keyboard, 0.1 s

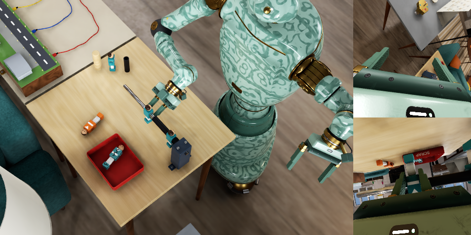R -31 1581 898, -66 52 -55, 64 1 -77, 31. L 463 1292 538, -42 77 -47, -91 -38 20, 110. Base. Camera 1688, 4 87 49, 100 -5 0

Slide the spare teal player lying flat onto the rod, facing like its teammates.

R> d3 s4 x10
